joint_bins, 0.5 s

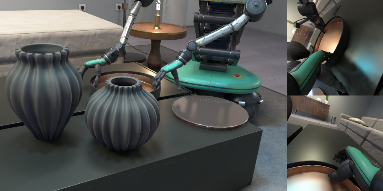R joints 44 39 -44 45 -30 -36 147, 580 -547 297, 44 -10 -89, 28 -93 25, 42, tips 15 15 125, 21 72 125, 4 72 125, -12 73 122, -28 75 109. L joints 59 -8 -90 48 8 -25 16, 462 -192 284, 24 8 -97, -32 95 -1, 96, tips 15 12 123, 21 -111 122, 4 -106 125, -12 -107 122, -28 -104 102. Torso joints 24. Camera 1879 27 810, -90 -21 -37, -25 97 5

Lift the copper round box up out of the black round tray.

131 127 128 121 126 133 129 83 128 135 127 128 128 128 128 128 128 128 128 128 128 128 128 127 131 128 133 126 127 129 245 128 128 128 128 134 130 128 128 128 128 128 128 128 128 128 128
